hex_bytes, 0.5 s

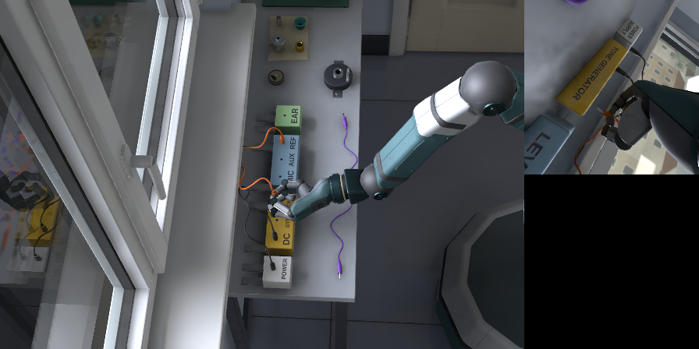R -105 1684 901, -83 18 52, -53 -1 -85, 0, tips 17 36 105, 19 54 108, 6 45 63. Camera 1766, -6 87 49, 100 7 0

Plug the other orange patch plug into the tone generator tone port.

8497D97EC800800800FFF800800800800800800800800800
